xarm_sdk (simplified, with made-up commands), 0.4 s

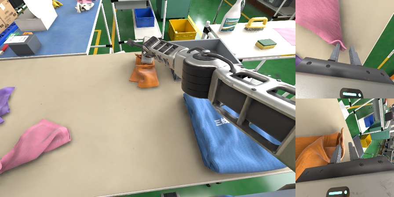R 745 -51 88, 76 11 -64, 65 -17 74, 24. L 227 486 30, 10 0 -99, -99 -1 -10, 30. Base. Head -6 53. Camera 114 -7 518, 60 -6 -79, -10 -100 0
right.set_servo_cartesian([745.5, -51.1, 88.3, 130.6, -11.6, 88.3])
right.set_gripper_position(185)
left.set_servo_cartesian([227.3, 486.0, 30.0, -174.2, 0.2, -89.6])
left.set_gripper_position(230)
base.move(0.0, 0.0, 0.0)
head.move(-5.7, 52.6)

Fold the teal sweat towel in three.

right.set_servo_cartesian([739.7, -52.5, 95.7, 131.1, -11.7, 88.1])
left.set_servo_cartesian([226.5, 487.1, 39.4, -174.2, 0.2, -89.6])
base.move(0.1, 0.0, 0.0)
head.move(-5.8, 52.6)
